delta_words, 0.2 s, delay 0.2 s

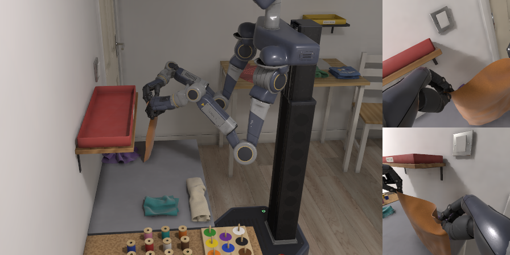R -182 738 1748, 5 70 -71, -87 -32 -38, 0, tips 17 50 121, 25 54 125, 5 49 124, -10 43 56, -22 42 51. L -156 707 1530, -35 89 28, 92 38 -4, 0, tips 17 -50 121, 27 -55 126, 6 -48 122, -10 -43 56, -22 -41 51. Base. Camera 942, 0 44 90, 100 0 0

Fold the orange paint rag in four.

R right 20 down 31 away 2 tipaway 3 ccw 3 tipleft 2t501517491i495486494m501491495r500500500l500500500 L right 23 down 31 away 2 tipnear 1t501484491i494515493m499506497r500500500l500500500 B500500500
